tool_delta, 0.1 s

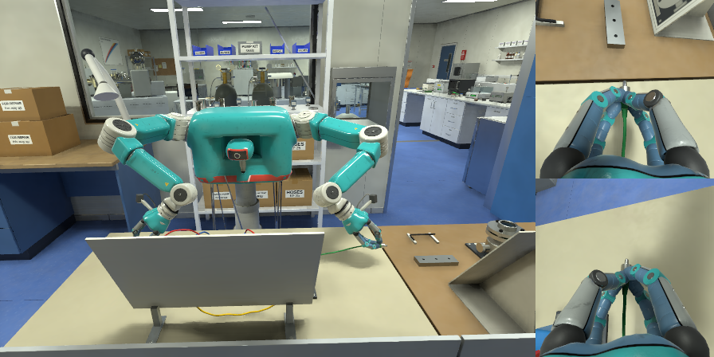R -424 498 772, -73 65 -21, 46 70 55, 3, tips 0 -1 120, 6 0 122, 0 15 121, -13 0 121. L 328 507 757, 72 65 -22, 41 -67 -62, 4, tips 0 3 120, 5 0 123, 0 -14 121, -14 0 121. Base. Camera 582, -1 36 93, 100 2 0

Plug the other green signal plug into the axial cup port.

R501471478506490514497t500517487i470500475m500473481r526500481 L504527479494493489496t500483487i469500473m500525482r527500481
